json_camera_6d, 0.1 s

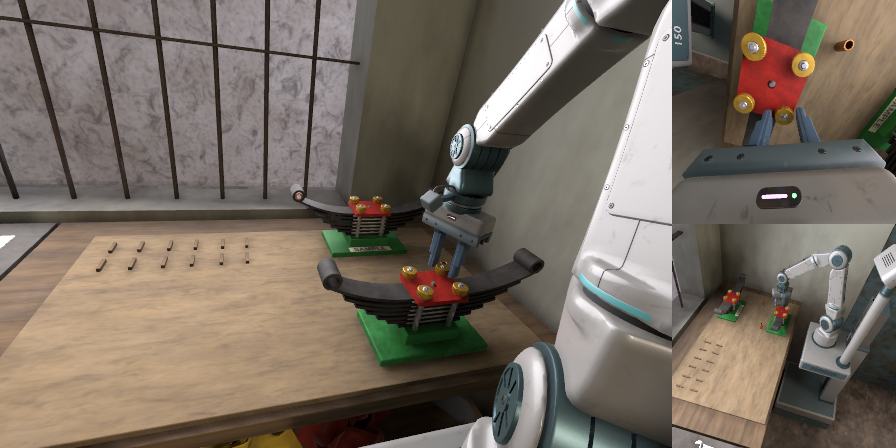R 205 79 608, -11 89 43, -62 -40 68, 34. Base. Camera 462, 11 -89 -44
{"arm": {"position": [0.205, 0.079, 0.608], "rotation": [-0.779, 0.196, -0.596, -0.618, -0.401, 0.676], "gripper": 0.034}, "base": [0.000, 0.000, 0.000]}

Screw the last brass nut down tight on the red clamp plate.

{"arm": {"position": [0.205, 0.079, 0.609], "rotation": [-0.769, 0.203, -0.606, -0.630, -0.398, 0.667], "gripper": 0.021}, "base": [0.000, 0.000, 0.000]}
